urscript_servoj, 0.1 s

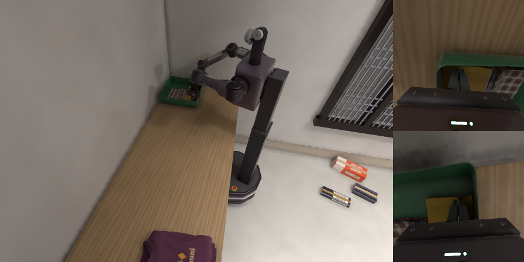R joints 87 30 -122 64 -55 -8 21, 624 -308 45, 24 -24 -94, -93 -33 -15, 3. L joints 86 -12 -122 55 -58 4 91, 546 -71 47, 17 1 -99, 93 33 16, 3. Torso joints 769. Base. Camera -242 1184 1145, 36 -61 -70, -85 -52 2
servoj([1.5148, 0.5167, -2.1367, 1.1189, -0.9664, -0.1439, 0.3611]) # right
rq_move(248) # right
servoj([1.4951, -0.2031, -2.1317, 0.9603, -1.0178, 0.0703, 1.5934]) # left
rq_move(248) # left
set_torso([0.769])
set_base([0.000, 0.000, 0.0000])

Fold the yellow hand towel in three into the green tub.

servoj([1.5145, 0.5190, -2.1367, 1.1206, -0.9656, -0.1433, 0.3603]) # right
rq_move(222) # right
servoj([1.4933, -0.2100, -2.1293, 0.9542, -1.0268, 0.0783, 1.5930]) # left
rq_move(223) # left
set_base([0.000, 0.000, -0.0003])
